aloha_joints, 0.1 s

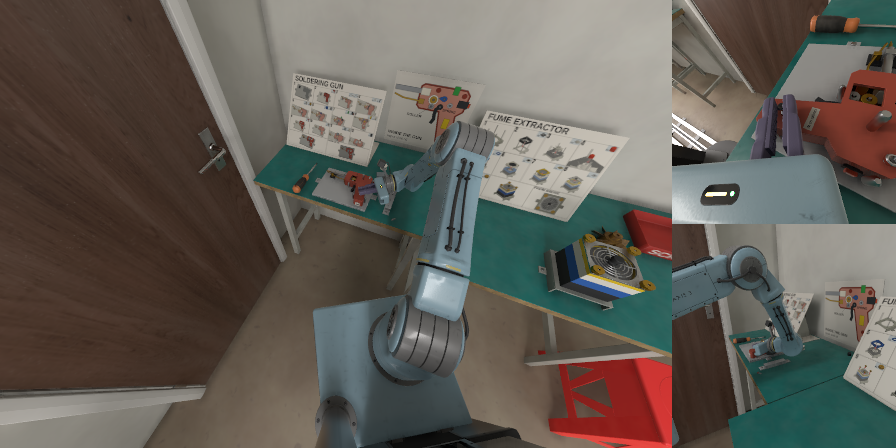R joints 29 64 12 90 31 97 0, 588 -12 61, 2 98 -20, 100 -3 -1, 8. Torso joints 511. Head -9 55. Camera 11 174 688, 57 -9 -82, -15 -99 0
[0.502, 1.117, 0.210, 1.569, 0.537, 1.686, 0.008, 0.11, 0.511, -0.149, 0.960]

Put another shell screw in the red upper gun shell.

[0.501, 1.123, 0.210, 1.566, 0.537, 1.684, 0.005, 0.00, 0.511, -0.150, 0.960]
